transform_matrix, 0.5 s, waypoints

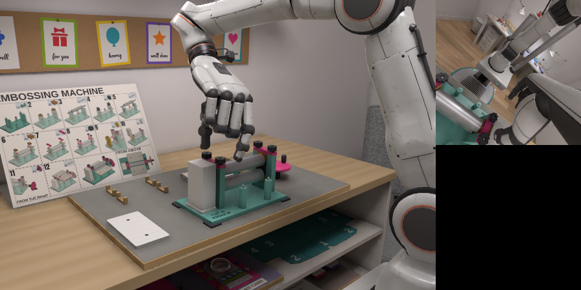R 471 109 183, -1 17 -99, -100 -1 0, 59, tips 21 12 177, 21 122 178, 9 62 105, -14 57 94, -31 56 85. Base. Camera -160 634 415, 75 -61 -27, -63 -78 2
matrix: 0.012 -1.000 -0.007 0.471 -0.986 -0.013 0.168 0.109 -0.168 0.005 -0.986 0.183; gripper: 0.059; thumb: 0.021 0.012 0.177; index: 0.021 0.122 0.178; middle: 0.009 0.062 0.105; ring: -0.014 0.057 0.094; little: -0.031 0.056 0.085
base: 0.000 0.000 0.000

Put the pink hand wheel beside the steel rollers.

matrix: 0.081 -0.996 -0.025 0.377 -0.982 -0.084 0.168 -0.012 -0.169 0.011 -0.985 0.200; gripper: 0.061; thumb: 0.021 0.010 0.176; index: 0.021 0.123 0.178; middle: 0.009 0.062 0.106; little: -0.030 0.056 0.085
